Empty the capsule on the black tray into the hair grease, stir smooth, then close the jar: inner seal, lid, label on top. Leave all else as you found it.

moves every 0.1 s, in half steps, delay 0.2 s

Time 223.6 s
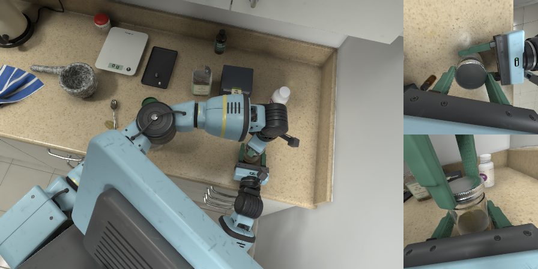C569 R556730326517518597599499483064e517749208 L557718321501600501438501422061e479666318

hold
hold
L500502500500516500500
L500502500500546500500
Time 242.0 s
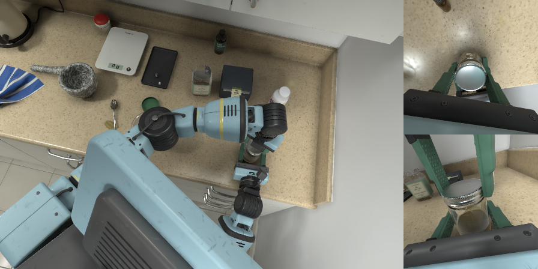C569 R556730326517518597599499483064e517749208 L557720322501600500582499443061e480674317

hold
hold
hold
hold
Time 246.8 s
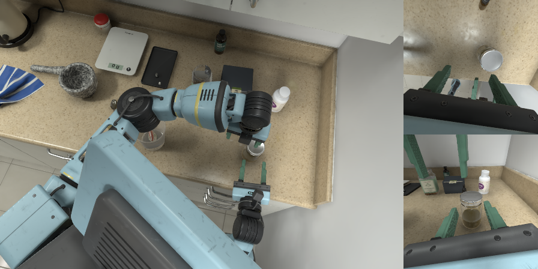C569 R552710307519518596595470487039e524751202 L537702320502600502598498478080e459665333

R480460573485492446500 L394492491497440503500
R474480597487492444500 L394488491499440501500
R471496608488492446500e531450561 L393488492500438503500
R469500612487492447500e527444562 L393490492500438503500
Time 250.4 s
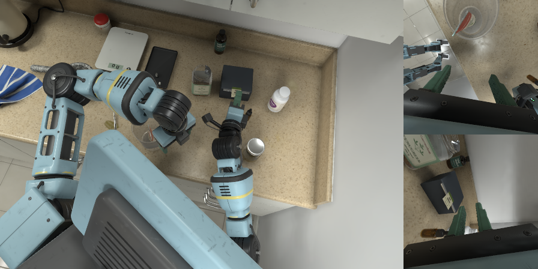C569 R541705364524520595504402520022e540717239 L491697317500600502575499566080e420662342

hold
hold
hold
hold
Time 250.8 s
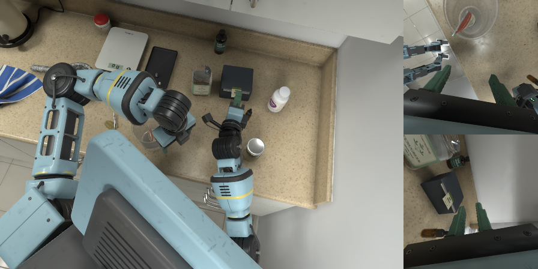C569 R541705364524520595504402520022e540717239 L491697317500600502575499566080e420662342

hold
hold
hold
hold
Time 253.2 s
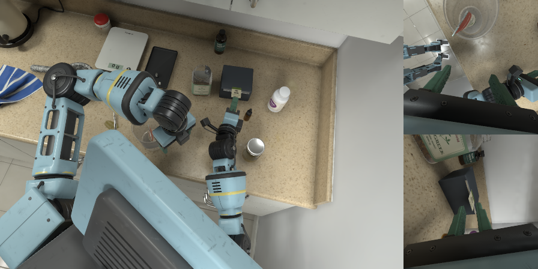C569 R541723367526520594504402520022e534720239 L491697317500600502575499566080e420662342

hold
hold
hold
hold
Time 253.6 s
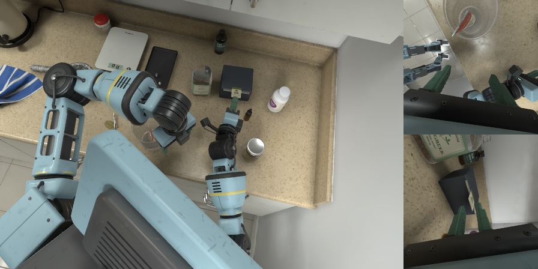C569 R541723367526520594504402520022e534720239 L491697317500600502575499566080e420662342

hold
hold
hold
hold
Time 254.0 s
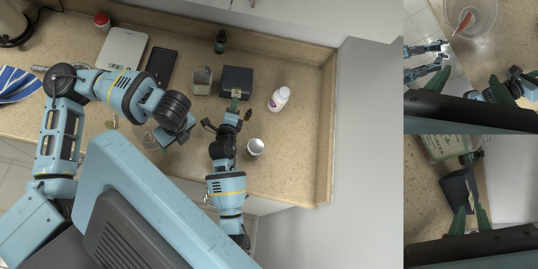C569 R541723367526520594504402520022e534720239 L491697317500600502575499566080e420662342

hold
hold
hold
hold
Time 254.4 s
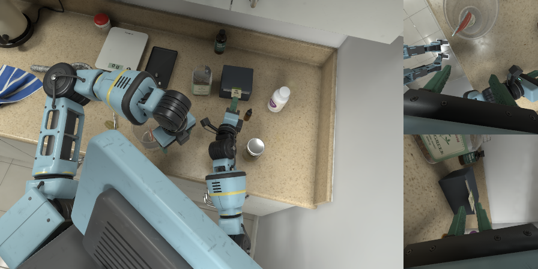C569 R541723367526520594504402520022e534720239 L491697317500600502575499566080e420662342

hold
hold
hold
hold
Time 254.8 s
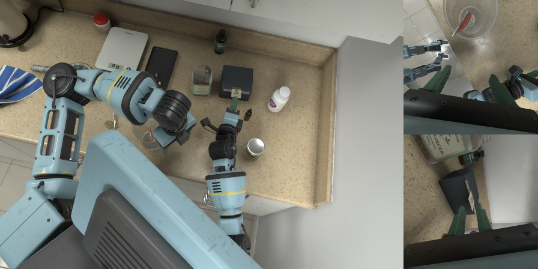C569 R541723367526520594504402520022e534720239 L491697317500600502575499566080e420662342

hold
hold
hold
hold
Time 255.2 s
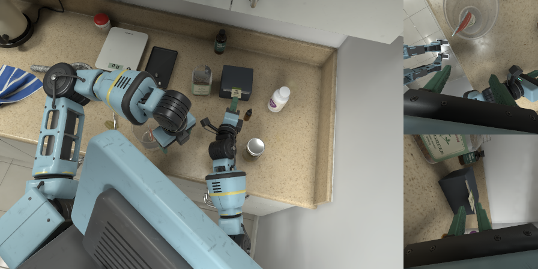C569 R541723367526520594504402520022e534720239 L491697317500600502575499566080e420662342

hold
hold
hold
hold
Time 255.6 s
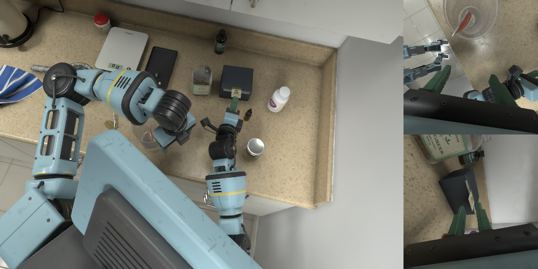C569 R541723367526520594504402520022e534720239 L491697317500600502575499566080e420662342

hold
hold
Re511492501
Re524486502
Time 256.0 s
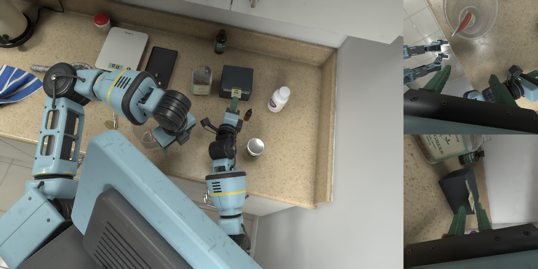C569 R541723367526520594504402520022e534720239 L491697317500600502575499566080e420662342

R500500500e528482501
Re528482501
R500498503e525480504
R504502507e511482506
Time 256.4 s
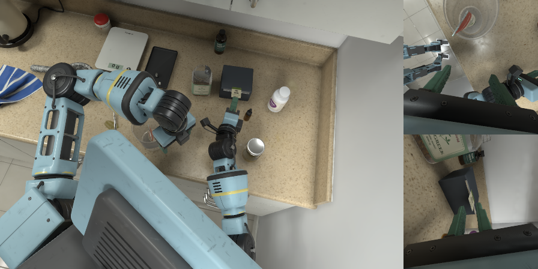C569 R541723367526520594504402520022e539717239 L491697317500600502575499566080e420662342

R504504513
R503506521
R506508527
R506504522
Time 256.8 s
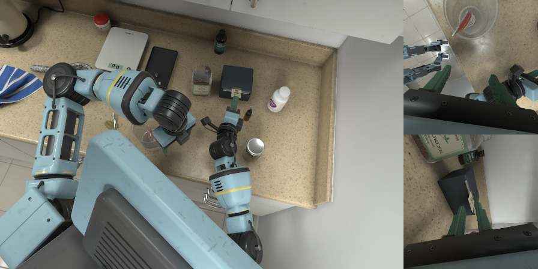C569 R542724369526520594504402520022e538713242 L491697317500600502575499566080e420662342

R504504513499498501500
hold
R501500501500500500500
hold
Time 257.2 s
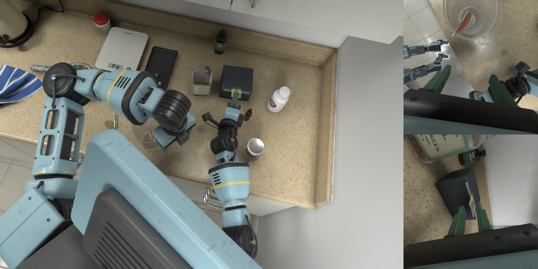C569 R543725374525521594504402520022e536710245 L491697317500600502575499566080e420662342

R500500500500500500478
hold
hold
hold
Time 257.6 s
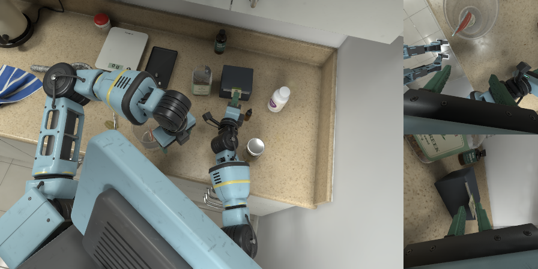C569 R543725374526521594504402520012e536710245 L491697317500600502575499566080e420662342

R500506500
hold
R500500500
hold
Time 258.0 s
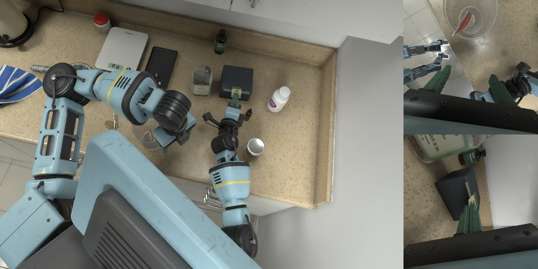C569 R543725373526521594504402520000e536710245 L491697317500600502575499566080e420662342

hold
hold
hold
hold
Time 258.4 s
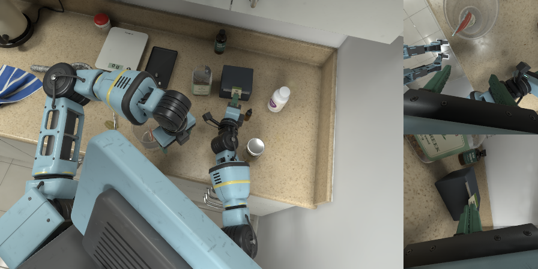C569 R543725373526521594504402520000e536710245 L491697317500600502575499566080e420662342

hold
hold
hold
hold
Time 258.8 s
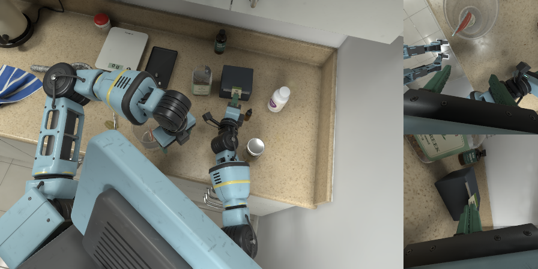C569 R543725373526521594504402520000e536710245 L491697317500600502575499566080e420662342

R500496494 L517504528500506500480
R499492490 L537508558500514500500
R499490484 L554514583500520500500e530506500
R498484477 L563516599500524500500e541502498
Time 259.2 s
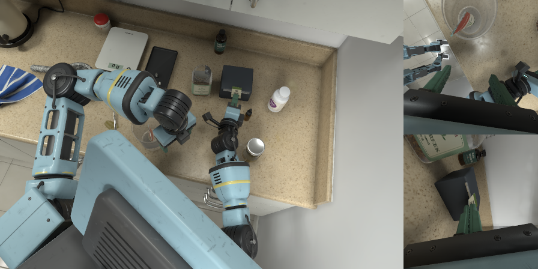C569 R543724373526520594504402520000e537711244 L493698321500600502577499563071e422663342

R499462469 L569514605501526499500
R496440463 L572516605501526499500
R494430452496504501500e546500479 L576518595501528499500
R494430437491508502500e546498479 L583516579500530497500
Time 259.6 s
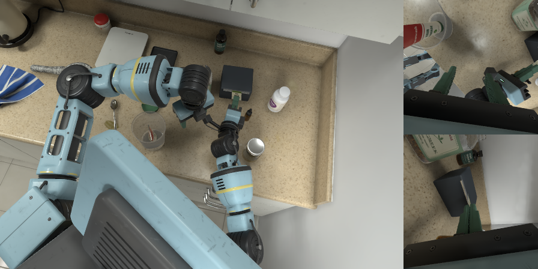C569 R542718367526521594504402520000e544714239 L507701342500600501587500548060e433664341

R505452411488512505500e548512464 L595510527501530499500
R522478388486514505500e552524447 L605506469501530499500
R531494374484514506500e551528440 L609504433503532497500
R534496371484514506500e547526438 L604504421501530499500
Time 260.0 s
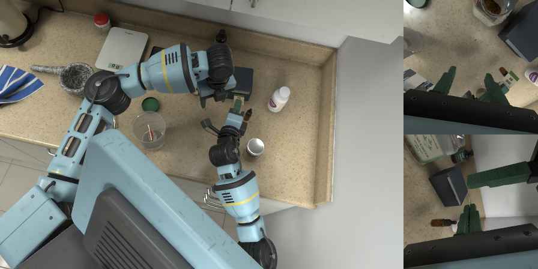C569 R542706351531528591508404526000e555716231 L525704353500600500596500528060e454664335

R532496375484516506500e541522441 L601504421501528499500
R531496380486516505500e536516445 L598502424501528499500
R524498408487512504500e527510459 L578502437500524500500
R517500441491508502500e515504475 L554502456499516499500
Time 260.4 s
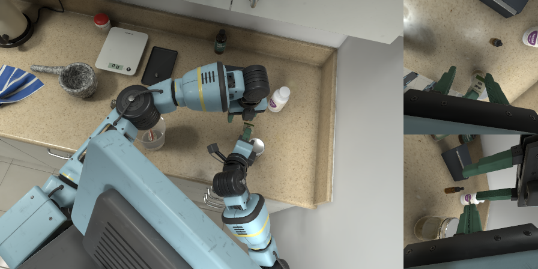C569 R549705320539540583516408537000e564721218 L550705334500600500600500504060e474663322

R507500475 L528502480500508497500
L509502495
hold
hold
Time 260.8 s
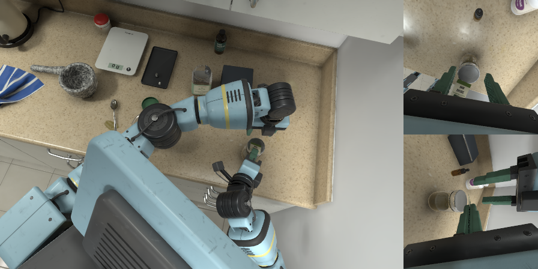C569 R552705312542544580519410540000e566722214 L557705328501600500600499496060e482662314

R501500499
hold
R500500500
hold
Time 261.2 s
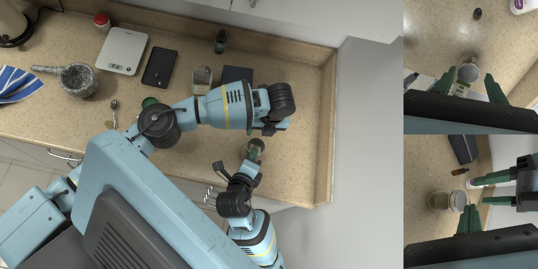C569 R552705312542544580519410540000e566722214 L557705328501600500600499496060e482662314

hold
hold
hold
hold
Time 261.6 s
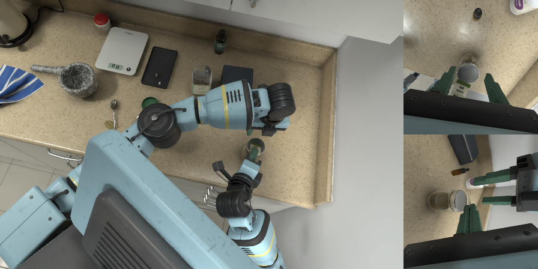C569 R552705312542544580519410540000e566722214 L557705328501600500600499496060e482662315

hold
hold
hold
hold
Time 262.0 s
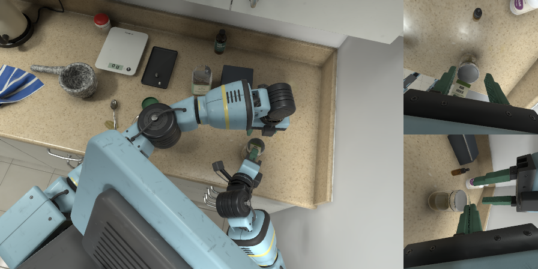C569 R552705313542544580519410540000e566722214 L557705328501600500600499496060e482662315

hold
hold
hold
hold
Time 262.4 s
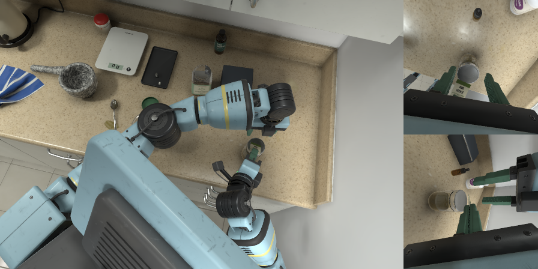C569 R552705313542544580519410540000e566722214 L557705328501600500600499496060e482662315

hold
hold
hold
hold
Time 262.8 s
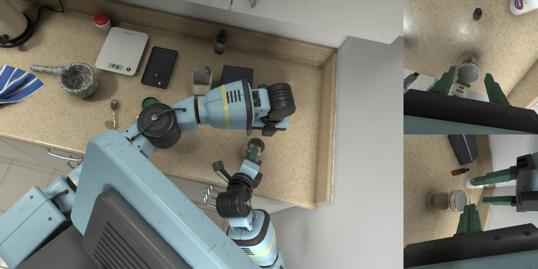C569 R552705313542544580519410540000e566722214 L557705328501600500600499496060e482662315

hold
hold
hold
hold
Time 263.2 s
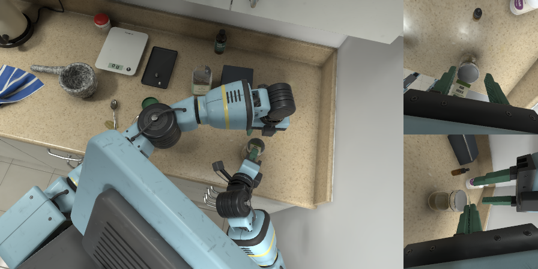C569 R552705313542544580519410540000e566722214 L557705328501600500600499496060e482662315

hold
hold
hold
hold
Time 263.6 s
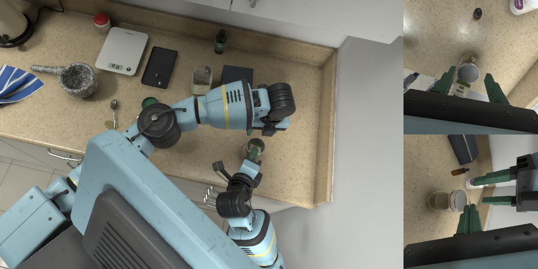C569 R552705313542544580519410540000e566722214 L557705328501600500600499496060e482662315

hold
hold
hold
hold
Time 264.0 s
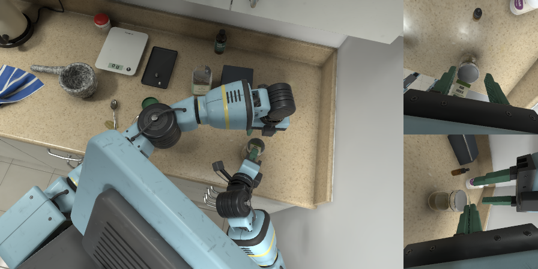C569 R552705313542544580519410540000e566722214 L557705328501600500600499496060e482662315

hold
hold
hold
hold
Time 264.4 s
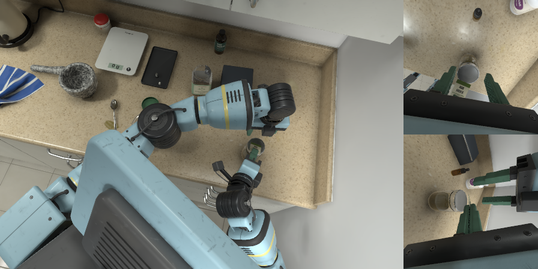C569 R552705313542544580519410540000e566722214 L557705328501600500600499496060e482662315

hold
hold
hold
hold
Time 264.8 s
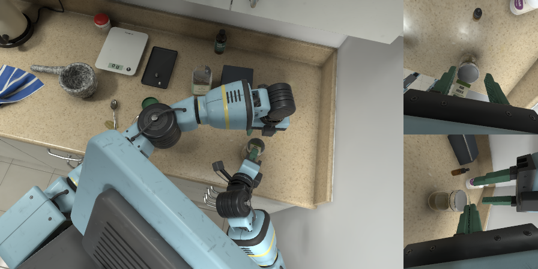C569 R552705313542544580519410540000e566722214 L557705328501600500600499496060e482662315

hold
hold
hold
hold
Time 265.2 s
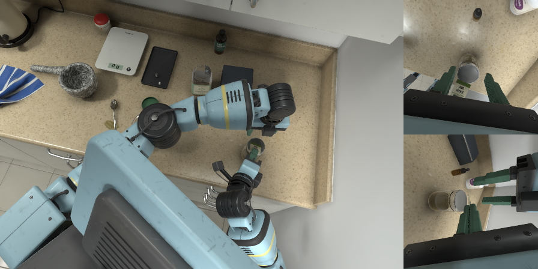C569 R552705313542544580519410540000e566722214 L557705328501600500600499496060e482662315

hold
hold
hold
R505506509 L503506497500500500460
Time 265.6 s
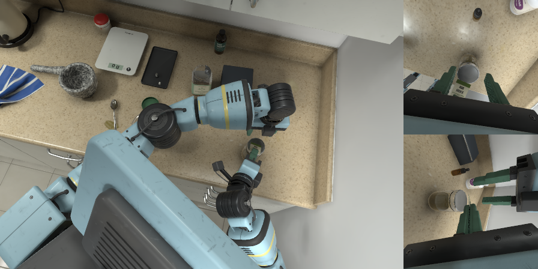C569 R552705313542544580519410540000e566722214 L557705328501600500600499496060e482662315

R511512517 L506510495500500500460
R517520528 L508518490500500500460
R520522531 L509520489500500500463
R514524525 L506524492
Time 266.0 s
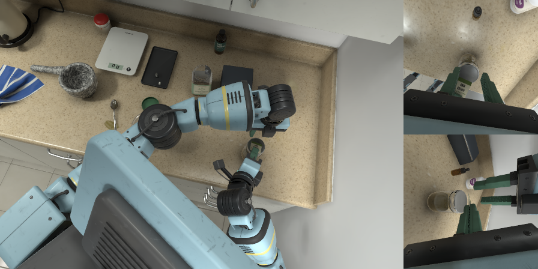C569 R554707316542544580519410540000e565722215 L558708327501600500600499496023e482664314

R506524513503500500500e500504494 L504526496
R503518506e503504492 L501522499
R503510500 L501512499
L500504500
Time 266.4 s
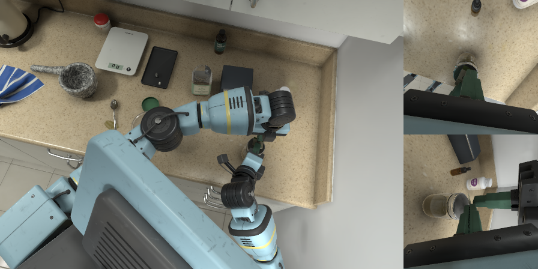C569 R556712320542543580519410539000e565723214 L559712326501600500600499496000e483666314

hold
hold
hold
hold
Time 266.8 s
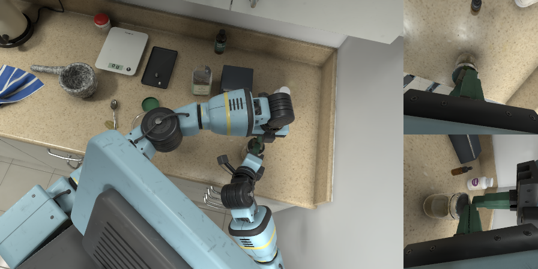C569 R556713320542543580519410539000e565723214 L559713326501600500600499496000e483667314

hold
hold
hold
hold
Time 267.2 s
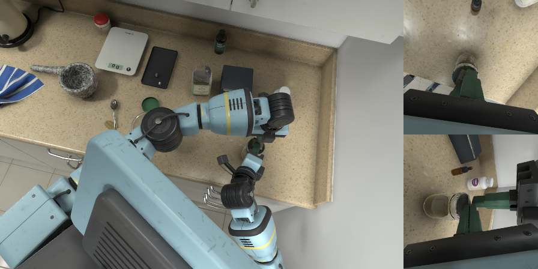C569 R556713319542543580519410539000e565723214 L559713326501600500600499496000e483667314

hold
hold
hold
hold
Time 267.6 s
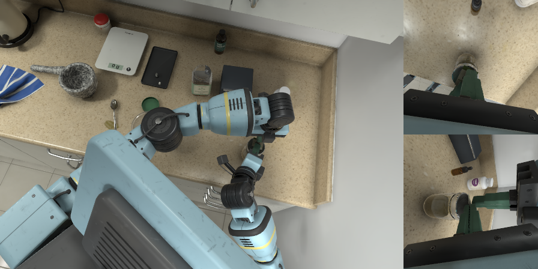C569 R556713320542543580519410539000e565723214 L559713326501600500600499496000e483667314

hold
hold
hold
hold
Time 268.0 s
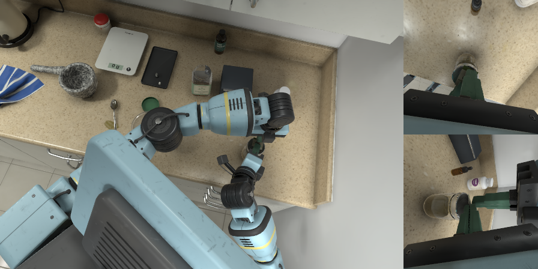C569 R556713320542543580519410539000e565723214 L559713326501600500600499496000e483667314

hold
hold
hold
hold
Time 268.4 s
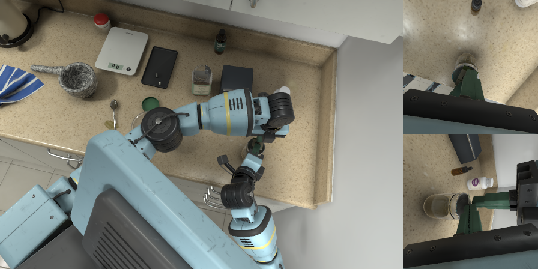C569 R556713320542543580519410539000e565723214 L559713326501600500600499496000e483667314

hold
hold
hold
hold
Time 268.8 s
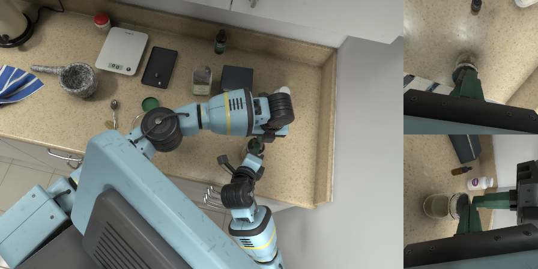C569 R556713320542543580519410539000e565723214 L559713326501600500600499496000e483667314

hold
hold
hold
hold
